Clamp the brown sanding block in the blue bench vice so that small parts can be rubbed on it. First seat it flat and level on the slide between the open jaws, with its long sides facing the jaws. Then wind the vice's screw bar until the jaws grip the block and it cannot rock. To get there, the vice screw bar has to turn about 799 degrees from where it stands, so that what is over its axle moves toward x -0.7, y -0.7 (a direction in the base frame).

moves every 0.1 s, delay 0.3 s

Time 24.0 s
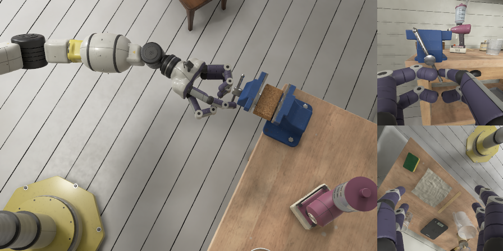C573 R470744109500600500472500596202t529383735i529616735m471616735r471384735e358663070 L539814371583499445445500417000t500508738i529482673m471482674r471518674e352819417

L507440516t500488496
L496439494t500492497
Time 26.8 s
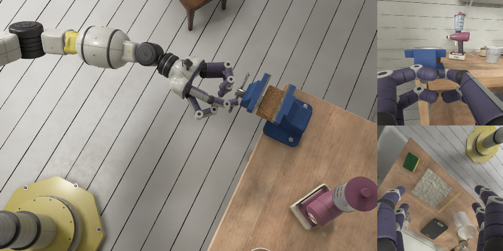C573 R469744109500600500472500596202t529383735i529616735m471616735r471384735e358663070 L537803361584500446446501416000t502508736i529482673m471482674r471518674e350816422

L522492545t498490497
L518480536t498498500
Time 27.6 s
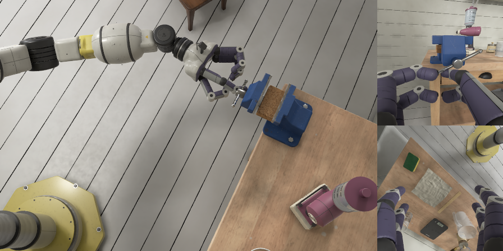C573 R470744109500600500472500596202t529383735i529616735m471616735r471384735e358663070 L548808383584500445445500416000t499507736i529482673m471482674r471518674e360812417

L500496501
L502489503t500501501
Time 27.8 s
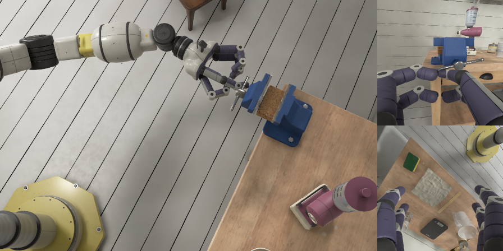C573 R470744109500600500472500596202t529383735i529616735m471616735r471384735e358663070 L548807383584500446446500416000t500503734i529482673m471482674r471518674e360812417

L503475503t500498499
L502458500t501495498
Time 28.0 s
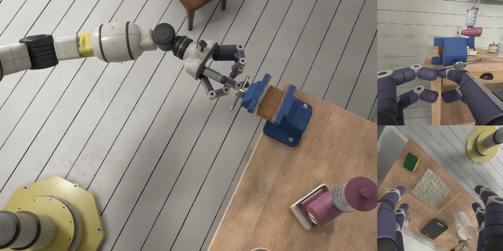C573 R470744109500600500472500596202t529383735i529616735m471616735r471384735e358663070 L548807383584500446446500416000t500504735i529482673m471482674r471518674e360812417

L496450489e497479523
L489450473
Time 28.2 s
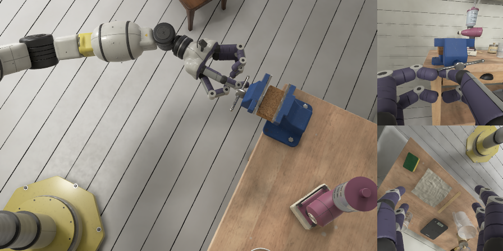C573 R470744109500600500472500596202t529383735i529616735m471616735r471384735e358663070 L549805384584500446446500416000t499506736i529482673m471482674r471518674e360811418

L482469457t501500500
L479489449t501501501
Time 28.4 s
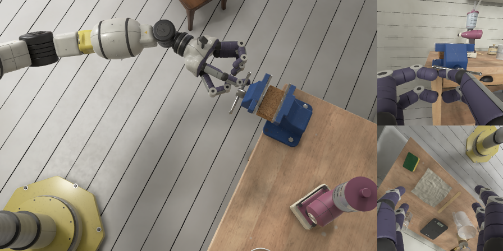C573 R470744109500600500472500596202t529383735i529616735m471616735r471384735e359663070 L548798384584500446446500416000t500500733i529482673m471482674r471518674e360807423

L479513451t501502501
R501500500 L482532455t500506504
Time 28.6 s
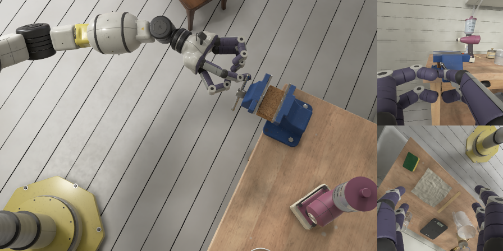C573 R470744109500600500472500596202t529383735i529616735m471616735r471384735e359663070 L545788379585500447447500415000t501495731i529482673m471482674r471518674e357804428

L489547470t499510505
L497558486t497512506
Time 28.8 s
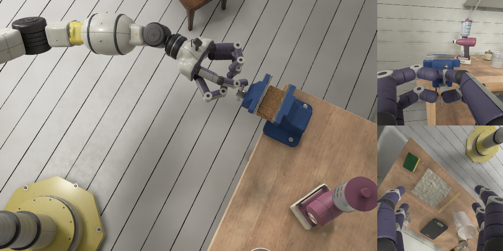C573 R470744109500600500472500596202t529383735i529616735m471616735r471384735e358663070 L541787369585501447447500415000t501491729i529482673m471482674r471518674e353804430

L506559507t496514506
L515552526t496507502
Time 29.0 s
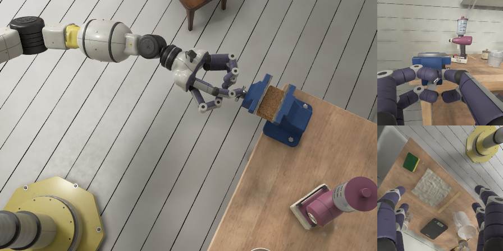C573 R470744109500600500472500596202t529383735i529616735m471616735r471384735e358663070 L538793362585500448448500415000t504488729i529482673m471482674r471518674e351810427

R500500500 L522531542t496502500
L525511549t497497498
